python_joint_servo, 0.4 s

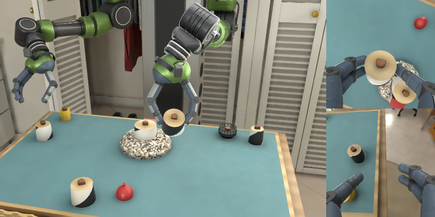R joints 32 -16 109 57 -95 33, 456 -269 92, 69 14 -71, 20 -98 0, 62, tips 0 -40 146, 12 39 147, -12 39 147. L joints 1 -6 114 30 -77 107, 513 195 125, 29 14 -94, 41 -91 -1, 47, tips 0 32 145, 12 -32 147, -12 -32 146. Torso joints 674. Base. Camera 1209 408 499, -85 -29 -43, -32 95 0
right.servo_j([0.565, -0.277, 1.897, 0.998, -1.651, 0.572])
right.gripper.move(0.062)
right.move_thumb(0.000, -0.040, 0.146)
right.move_index(0.012, 0.039, 0.147)
right.move_middle(-0.012, 0.039, 0.147)
left.servo_j([0.020, -0.100, 1.992, 0.523, -1.343, 1.875])
left.gripper.move(0.047)
left.move_thumb(0.000, 0.032, 0.145)
left.move_index(0.012, -0.032, 0.147)
left.move_middle(-0.012, -0.032, 0.146)
torso.move(0.674)
base.move(0.000, 0.000, 0.000)

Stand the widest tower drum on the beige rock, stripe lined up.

left.servo_j([-0.146, -0.278, 2.063, 0.413, -0.939, 1.714])
left.gripper.move(0.032)
left.move_thumb(0.000, 0.011, 0.139)
left.move_index(0.012, -0.014, 0.142)
left.move_middle(-0.012, -0.014, 0.142)
